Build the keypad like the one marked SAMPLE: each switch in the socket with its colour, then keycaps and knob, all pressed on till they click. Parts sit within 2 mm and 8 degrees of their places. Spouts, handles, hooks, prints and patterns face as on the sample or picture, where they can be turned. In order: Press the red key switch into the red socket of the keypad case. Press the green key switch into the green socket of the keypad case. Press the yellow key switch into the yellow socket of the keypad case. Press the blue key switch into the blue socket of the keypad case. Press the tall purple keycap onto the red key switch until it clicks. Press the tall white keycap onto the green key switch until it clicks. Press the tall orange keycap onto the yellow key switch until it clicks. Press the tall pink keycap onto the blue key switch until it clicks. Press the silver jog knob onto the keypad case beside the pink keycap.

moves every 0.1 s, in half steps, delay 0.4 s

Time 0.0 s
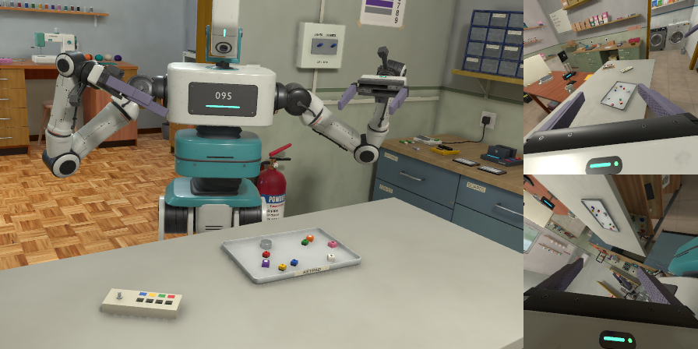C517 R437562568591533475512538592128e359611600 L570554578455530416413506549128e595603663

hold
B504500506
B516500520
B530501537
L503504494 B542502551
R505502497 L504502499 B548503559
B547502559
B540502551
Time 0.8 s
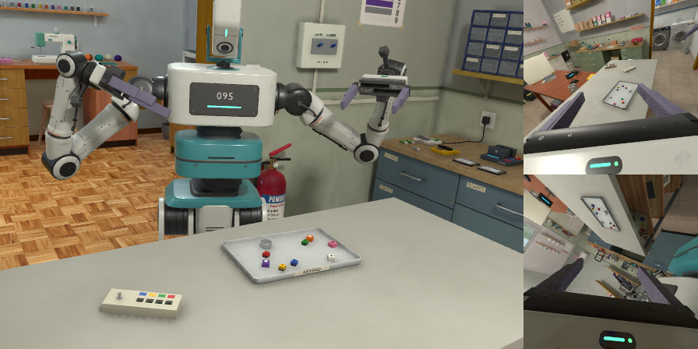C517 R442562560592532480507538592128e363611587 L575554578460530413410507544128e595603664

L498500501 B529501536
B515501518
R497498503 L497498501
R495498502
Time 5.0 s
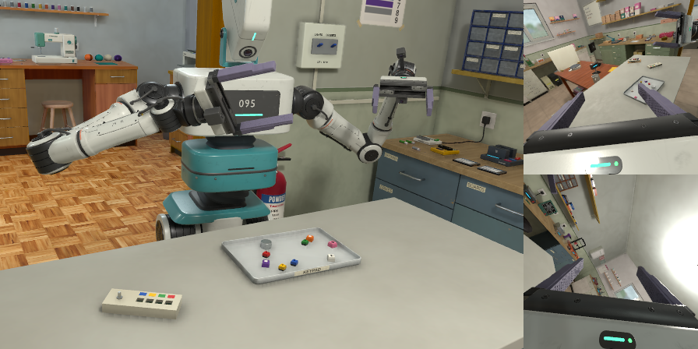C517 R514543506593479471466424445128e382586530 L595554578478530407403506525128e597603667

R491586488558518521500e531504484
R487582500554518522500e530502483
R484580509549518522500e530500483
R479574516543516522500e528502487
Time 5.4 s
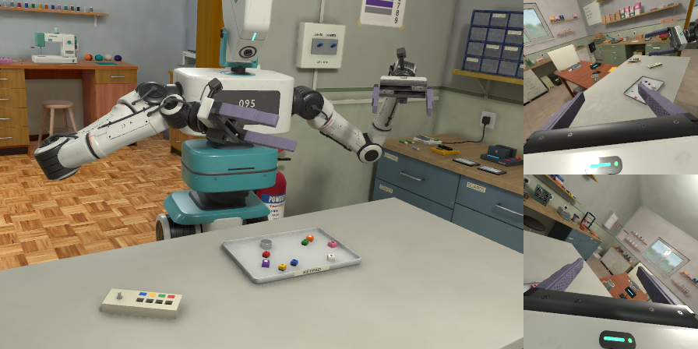C517 R515562497589511455464455418128e388588526 L595554578478530407403506525128e597603667

R475566521539514522500e526502488
R474560525535514521500e526502488
R474554525530512522500e523500489
R472546524525510520500e520498492
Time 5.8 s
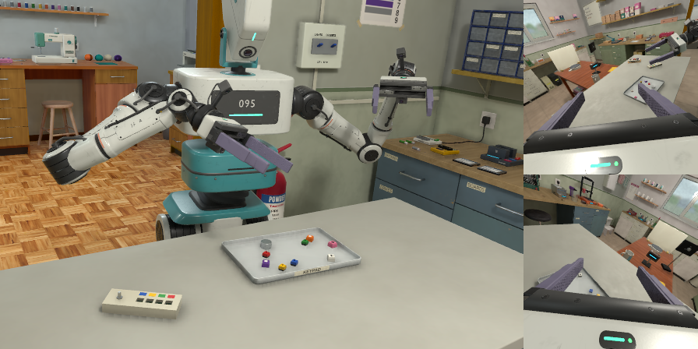C517 R512577498580539454459479411128e393589524 L595554578478530407403506525128e597603667

R473536522521510518500e518500492
R475530521517508517500e520500492
R481524517514506514500
R484518514511506510500
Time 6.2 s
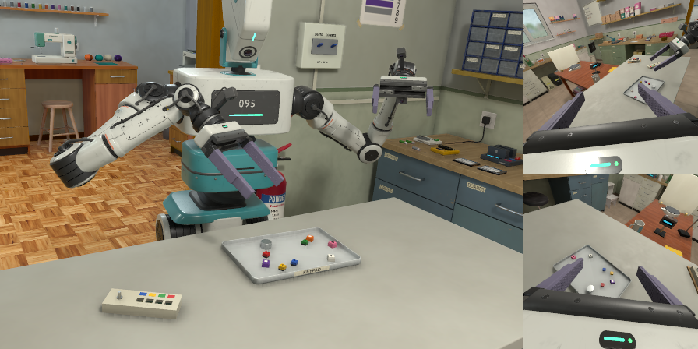C517 R506591504566563460451495413128e399589522 L595554578478530407403506525128e597603667

R488512510506504506500
R492506505503502503500
R496504501501500503500
hold
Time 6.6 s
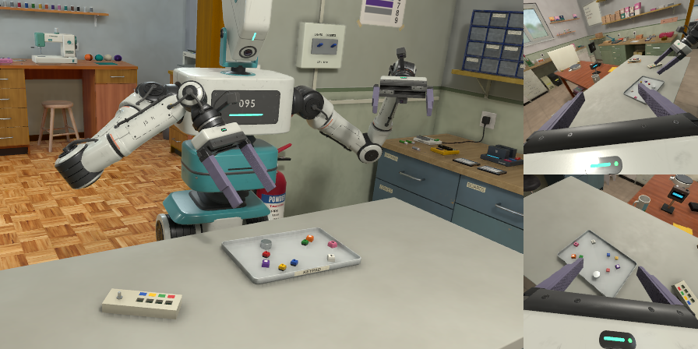C517 R501597508557574464447500415128e402589520 L595554578478530407403506525128e597603667

hold
hold
R522526487503500503460
R544554473504500506460
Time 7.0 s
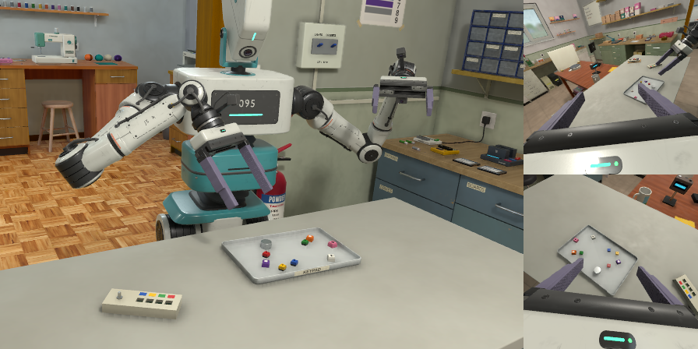C517 R500597509556575465446500416128e401589520 L595554578478530407403506525128e597603667

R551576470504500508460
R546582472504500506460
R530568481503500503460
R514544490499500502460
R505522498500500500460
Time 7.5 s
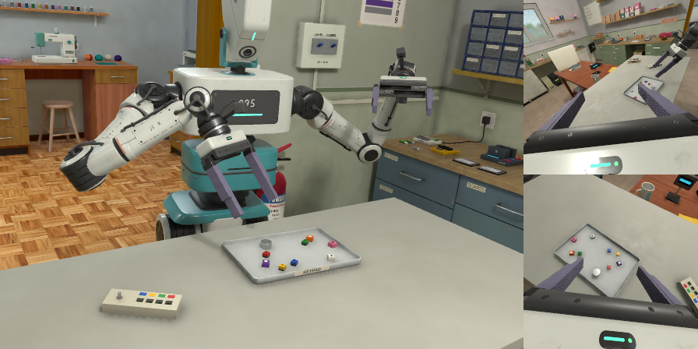C517 R506605505553578466446500416109e408593520 L595554578478530407403506525128e597603667

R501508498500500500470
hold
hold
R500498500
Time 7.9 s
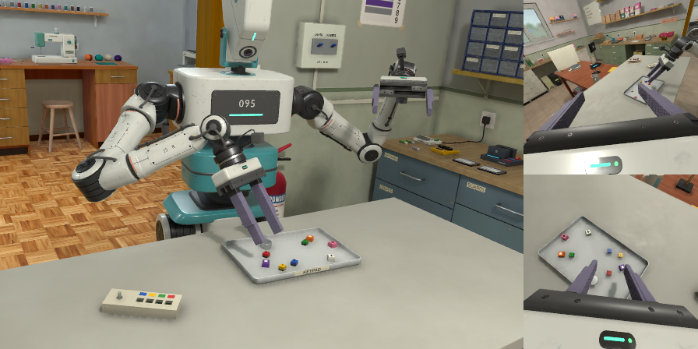C517 R512618501551580468447500415043e410597521 L595554578478530407403506525128e597603667

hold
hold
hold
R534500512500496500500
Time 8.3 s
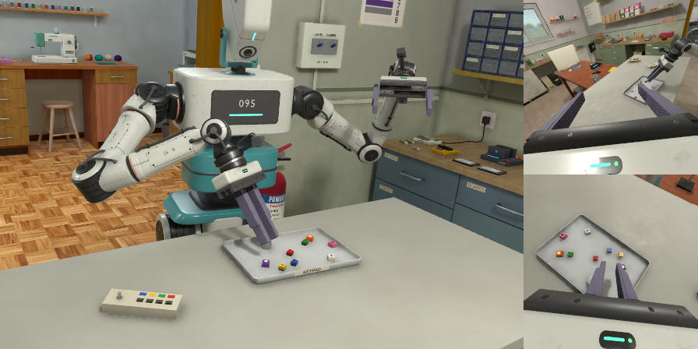C517 R512619501551580468447500415024e410597521 L595554578478530407403506525128e597603667

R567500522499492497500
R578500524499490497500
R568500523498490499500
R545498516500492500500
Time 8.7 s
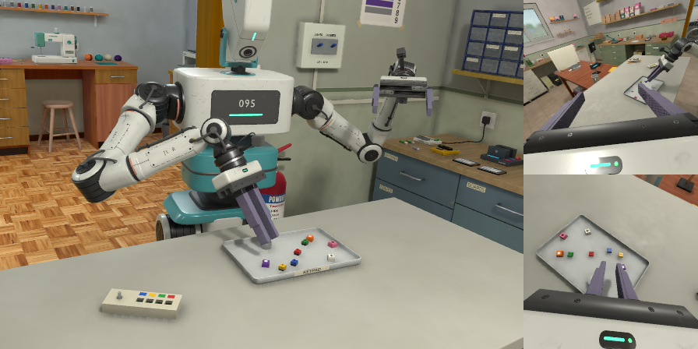C517 R512618501551580468447500415024e412597521 L595554578478530407403506525128e597603667

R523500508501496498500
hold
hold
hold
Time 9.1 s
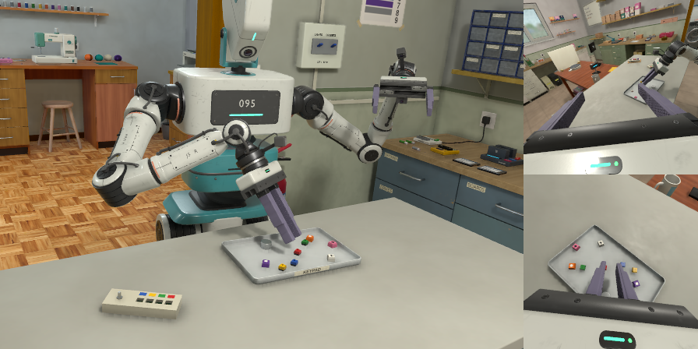C517 R527618506553579471452500412024e423598520 L595554578478530407403506525128e597603667

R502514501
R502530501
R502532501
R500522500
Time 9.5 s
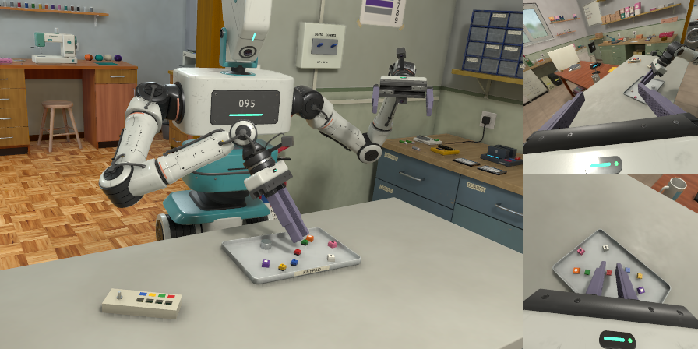C517 R529618507555579472454500411024e425598520 L595554578478530407403506525128e597603667

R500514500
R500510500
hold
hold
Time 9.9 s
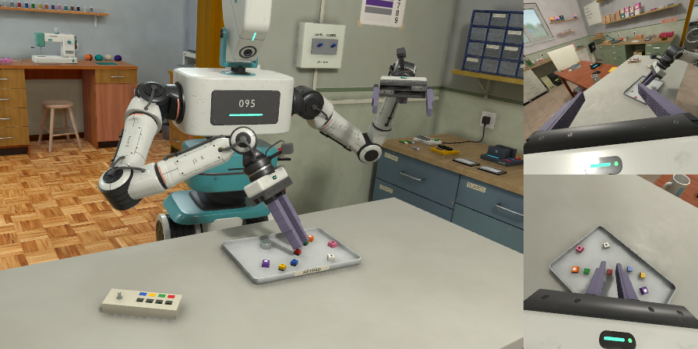C517 R530623507555579472454500411024e425601521 L595554578478530407403506525128e597603667

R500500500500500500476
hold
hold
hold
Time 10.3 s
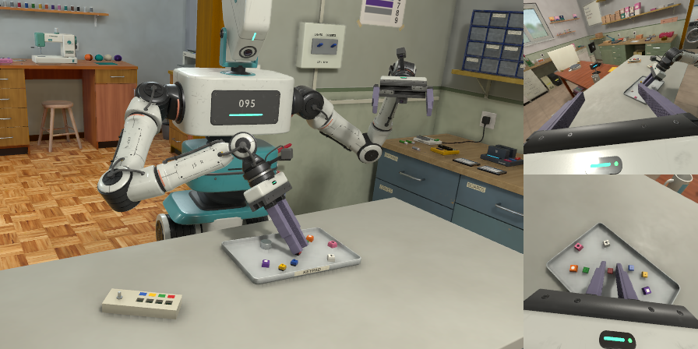C517 R530625507555579472454500411024e424602522 L595554578478530407403506525128e597603667

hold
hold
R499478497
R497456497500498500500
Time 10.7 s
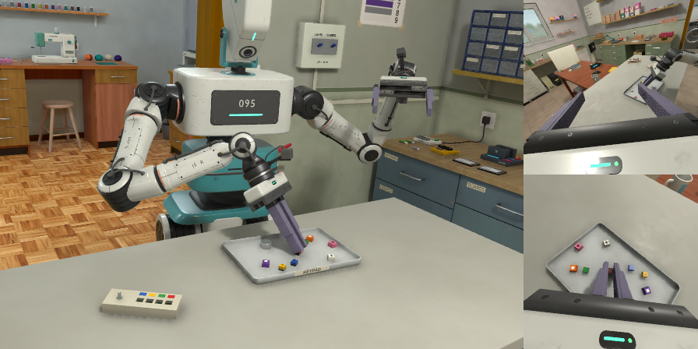C517 R530626507555579472454500411011e424602522 L595554578478530407403506525128e597603667

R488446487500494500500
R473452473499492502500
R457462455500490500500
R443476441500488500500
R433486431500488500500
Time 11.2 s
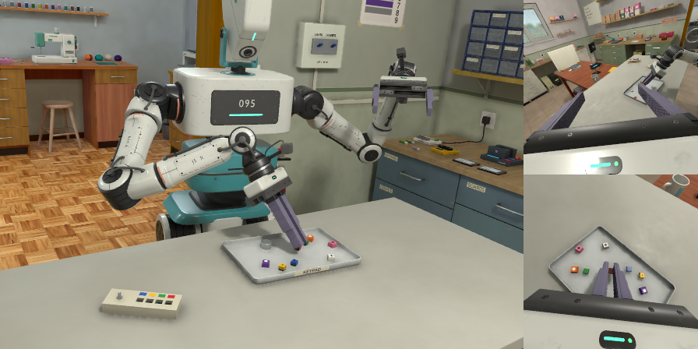C517 R530621507555579472454500411011e425600520 L595554578478530407403506525128e597603667

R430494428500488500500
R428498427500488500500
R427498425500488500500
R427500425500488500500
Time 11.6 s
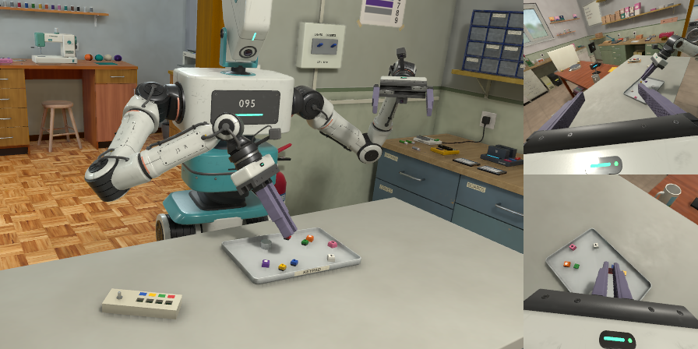C517 R521612498557579476461500408011e416594519 L595554578478530407403506525128e597603667

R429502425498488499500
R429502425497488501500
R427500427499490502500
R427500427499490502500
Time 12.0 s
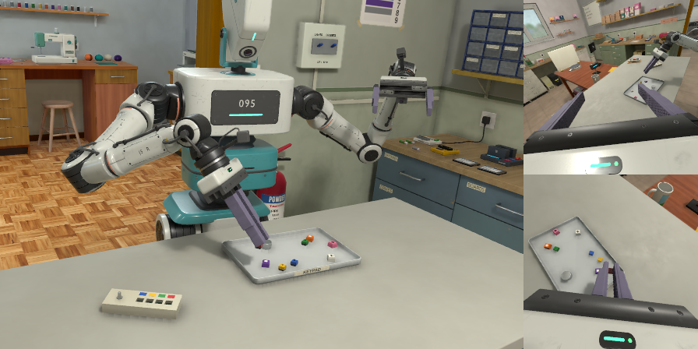C517 R505611482559579482470500404011e403591520 L595554578478530407403506525128e597603667

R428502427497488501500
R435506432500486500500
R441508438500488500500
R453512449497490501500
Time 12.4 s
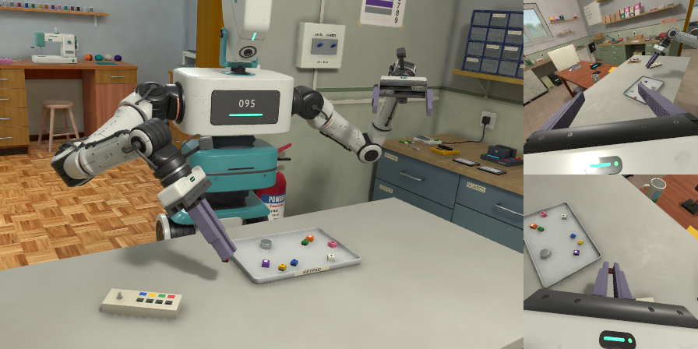C517 R487612463560579488480501402011e398587521 L595554578478530407403506525128e597603667

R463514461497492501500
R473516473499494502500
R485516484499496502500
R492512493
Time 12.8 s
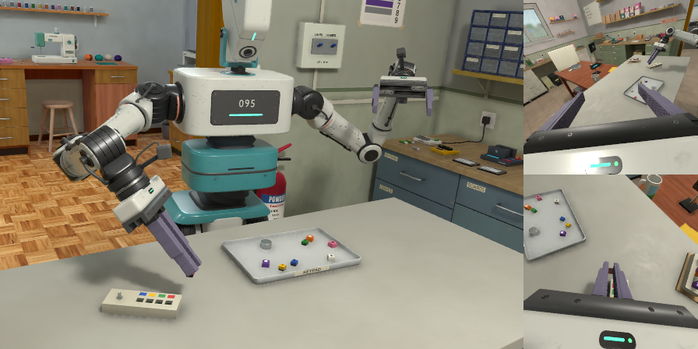C517 R473613449562578494490501401011e403583518 L595554578478530407403506525128e597603667

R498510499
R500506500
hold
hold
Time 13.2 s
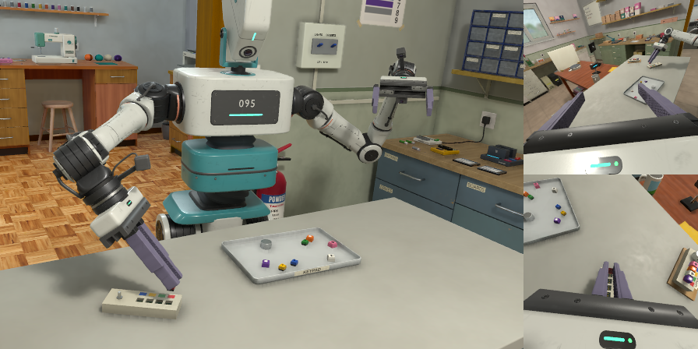C517 R469616444562579497494500400011e406581516 L595554578478530407403506525128e597603667

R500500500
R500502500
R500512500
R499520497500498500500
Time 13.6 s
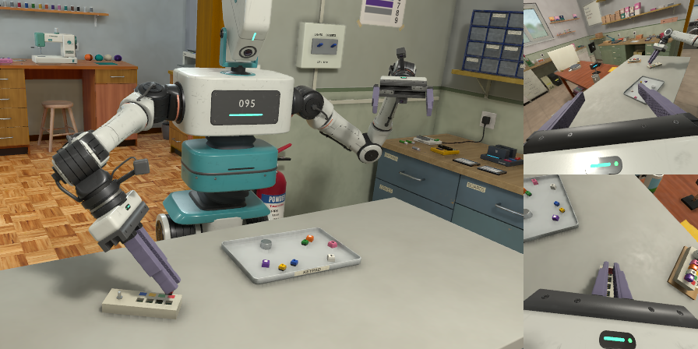C517 R468617444561579497494500400011e406581516 L595554578478530407403506525128e597603667

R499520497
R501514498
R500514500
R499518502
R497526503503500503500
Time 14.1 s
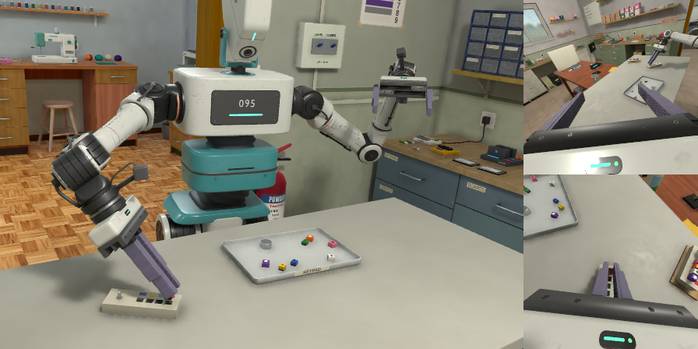C517 R468620444561579497495500400011e406582516 L595554578478530407403506525128e597603667

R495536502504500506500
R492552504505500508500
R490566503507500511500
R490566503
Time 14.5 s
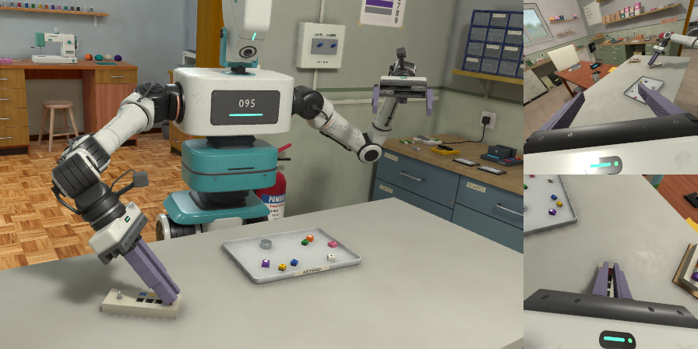C517 R468622444562579497495500400011e406583517 L595554578478530407403506525128e597603667

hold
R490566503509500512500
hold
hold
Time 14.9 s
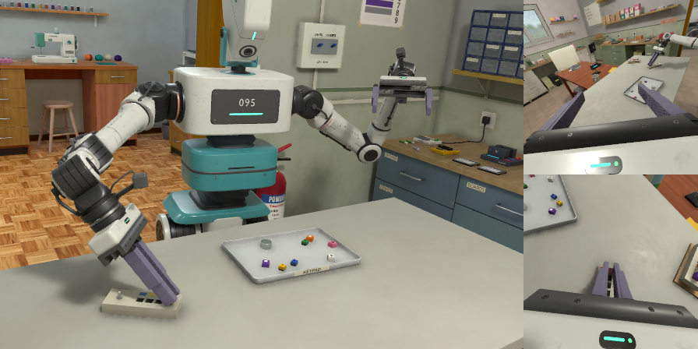C517 R468623444561579497495500400012e408583516 L595554579478530407403506525128e596603667

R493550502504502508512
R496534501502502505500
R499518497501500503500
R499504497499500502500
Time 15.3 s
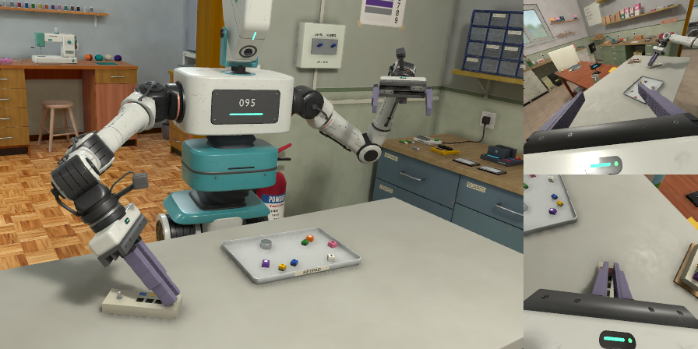C517 R468623444561579498496501400012e408583516 L595554579478530407403506525128e596603667

R501500496
hold
R502500501500500500500
R500500500
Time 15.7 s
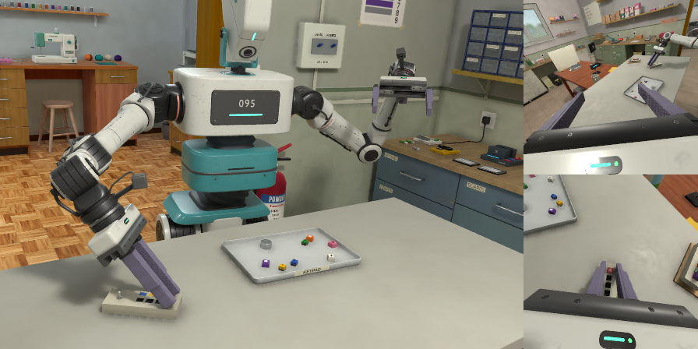C517 R468623444562579497495500400023e407584517 L595554578478530407403506525128e597603667

hold
hold
hold
R500482500e494486498
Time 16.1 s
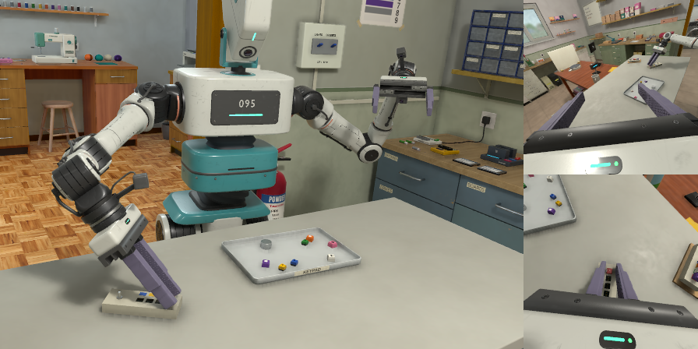C517 R468623444562579497495500400024e407584517 L595554578478530407403506525128e597603667

R503462503
R514454516500506500500
R527458531500510500495
R540470548500510500500
R554480562502512501500
